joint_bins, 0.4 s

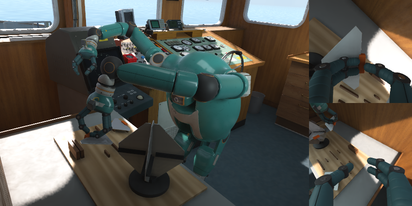R joints 72 125 -45 114 -37 41 -122, 496 -346 285, 61 48 -64, 62 -78 0, 30, tips 0 -24 146, 12 23 146, -12 23 146. L joints 121 38 -74 62 -97 83 -8, 684 48 200, 37 -3 -93, 46 -86 21, 8, tips 0 16 130, 12 -9 131, -12 -9 131. Torso joints 412. Base. Camera 1001 649 625, -65 -64 -41, -72 69 5

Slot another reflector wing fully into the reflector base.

128 128 128 128 128 128 128 60 128 128 128 128 128 128 128 128 128 118 154 133 135 125 122 196 0 128 128 128 128 128 128 128 128 128 128 128 128 128
